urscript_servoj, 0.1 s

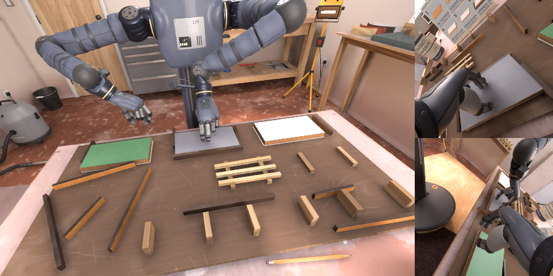R joints 55 77 -68 120 108 -60 -57, 373 -244 95, -1 0 -100, 0 100 0, 30, tips 15 24 124, 24 70 125, 6 70 125, -10 40 66, -21 39 60. L joints 96 12 -120 115 48 -74 118, 445 -5 48, -5 0 -100, -100 0 5, 39, tips 15 -19 125, 24 -73 126, 6 -74 125, -10 -40 66, -22 -39 60. Torso joints 633. Base. Camera 1009 -45 482, -78 7 -63, 14 99 -6
servoj([0.9581, 1.3434, -1.1846, 2.1029, 1.8845, -1.0529, -0.9931]) # right
rq_move(174) # right
set_thumb([0.015, 0.024, 0.124]) # right
set_index([0.024, 0.070, 0.125]) # right
set_middle([0.006, 0.070, 0.125]) # right
set_ring([-0.010, 0.040, 0.066]) # right
set_little([-0.021, 0.039, 0.060]) # right
servoj([1.6715, 0.2136, -2.1031, 2.0130, 0.8315, -1.2838, 2.0514]) # left
rq_move(152) # left
set_thumb([0.015, -0.019, 0.125]) # left
set_index([0.024, -0.073, 0.126]) # left
set_middle([0.006, -0.074, 0.125]) # left
set_ring([-0.010, -0.040, 0.066]) # left
set_little([-0.022, -0.039, 0.060]) # left
set_torso([0.633])
set_base([0.000, 0.000, 0.0000])

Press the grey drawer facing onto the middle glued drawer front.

servoj([0.9560, 1.3405, -1.1862, 2.0977, 1.8843, -1.0519, -0.9968]) # right
set_thumb([0.016, 0.025, 0.124]) # right
set_middle([0.006, 0.069, 0.125]) # right
set_little([-0.022, 0.039, 0.059]) # right
servoj([1.6409, 0.2206, -2.0977, 2.0035, 0.8083, -1.2907, 2.0414]) # left
rq_move(150) # left
set_thumb([0.016, -0.020, 0.125]) # left
set_middle([0.006, -0.074, 0.126]) # left
set_ring([-0.010, -0.040, 0.065]) # left
set_little([-0.021, -0.039, 0.060]) # left
set_torso([0.635])
set_base([0.000, 0.000, -0.0002])
